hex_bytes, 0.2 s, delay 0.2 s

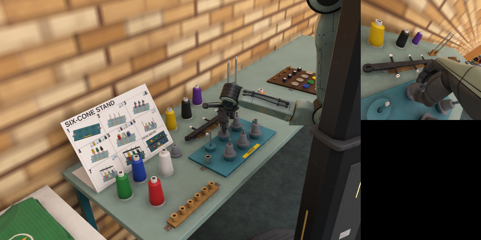R 145 765 1188, 0 100 3, 10 -3 99, 26, tips 19 33 149, 31 78 150, 8 78 150, -13 52 67. Base. Camera 1667, -3 52 86, 100 7 0

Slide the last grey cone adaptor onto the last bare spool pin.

9727DA73E7E97F977393B7FE7C280080084A8018008408008017ED83D800800800
